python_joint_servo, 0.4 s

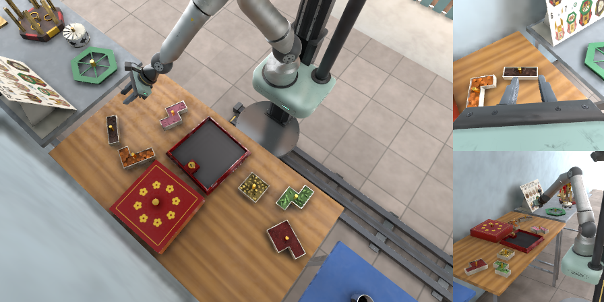R joints 45 30 15 107 -146 10 -41, 604 -364 178, 66 -42 -62, -52 -85 2, 36. Torso joints 444. Base. Camera 835 353 1141, -30 -25 -92, -65 76 0
arm.servo_j([0.783, 0.524, 0.264, 1.861, -2.546, 0.168, -0.713])
arm.gripper.move(0.036)
torso.move(0.444)
base.move(0.000, 0.000, 0.000)

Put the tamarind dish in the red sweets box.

arm.servo_j([0.942, 0.821, 0.496, 1.579, -2.506, 0.045, -1.091])
torso.move(0.445)
